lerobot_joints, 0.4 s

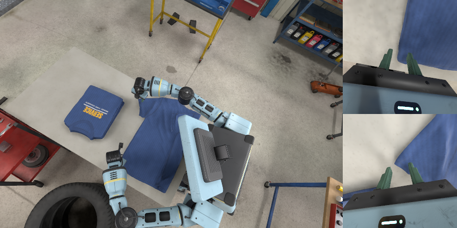R joints 116 15 -96 33 -86 83 -70, 701 -236 862, 2 0 -100, -100 2 -2, 44. L joints 125 37 -109 88 -84 75 -41, 571 225 864, 1 -1 -100, -100 -1 -1, 38. Torso joints 387. Base. Camera 363 270 2043, 5 -40 -91, -87 -46 15
{"right_j1.pos": 115.7, "right_j2.pos": 14.6, "right_j3.pos": -96.1, "right_j4.pos": 33.5, "right_j5.pos": -86.0, "right_j6.pos": 82.8, "right_j7.pos": -70.1, "right_grip.pos": 40, "left_j1.pos": 125.4, "left_j2.pos": 37.4, "left_j3.pos": -108.7, "left_j4.pos": 87.6, "left_j5.pos": -83.5, "left_j6.pos": 75.0, "left_j7.pos": -40.9, "left_grip.pos": 35, "t1.pos": 387.3, "forward.pos": 0.0, "left.pos": 0.0, "turn_left.pos": 0.0}

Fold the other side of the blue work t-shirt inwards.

{"right_j1.pos": 115.3, "right_j2.pos": 13.8, "right_j3.pos": -96.2, "right_j4.pos": 31.9, "right_j5.pos": -86.0, "right_j6.pos": 83.0, "right_j7.pos": -71.3, "right_grip.pos": 40, "left_j1.pos": 125.2, "left_j2.pos": 37.4, "left_j3.pos": -108.8, "left_j4.pos": 87.4, "left_j5.pos": -83.7, "left_j6.pos": 74.7, "left_j7.pos": -41.0, "left_grip.pos": 35, "t1.pos": 387.4, "forward.pos": 0.0, "left.pos": 0.0, "turn_left.pos": 0.0}
